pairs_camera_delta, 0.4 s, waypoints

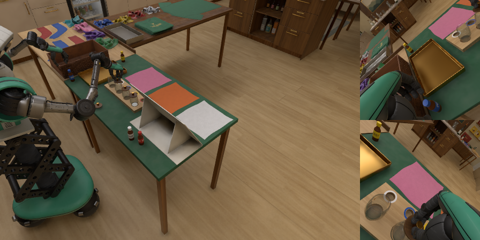R -408 -271 1496, -2 73 69, 64 -52 57, 4, tips 15 34 124, 24 50 125, 6 56 126, -10 43 56, -22 42 51. L -790 -380 1536, -2 72 70, -75 45 -49, 41, tips 15 -19 124, 21 -75 125, 4 -75 125, -12 -76 122, -27 -78 110. Base. Camera 1792, 2 -72 -69

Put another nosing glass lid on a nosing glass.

R: position x=+1 y=+4 z=+4 grip=-4 thumb thumb_x=+0 thumb_y=+10 thumb_z=-3 index index_x=-1 index_y=-3 index_z=-1 middle middle_x=+0 middle_y=-7 middle_z=-3 ring ring_x=+0 ring_y=+0 ring_z=+0 little little_x=+1 little_y=+0 little_z=+1 | L: position x=+1 y=-1 z=+0 rotation rx=-0.5 ry=+0.2 rz=-0.3 grip=-1 thumb thumb_x=+1 thumb_y=+1 thumb_z=+0 index index_x=+0 index_y=+1 index_z=+0 middle middle_x=+0 middle_y=+0 middle_z=+0 ring ring_x=+0 ring_y=+0 ring_z=+0 little little_x=+0 little_y=+0 little_z=+0 | base forward=+0 left=+0 turn_left=+0.0
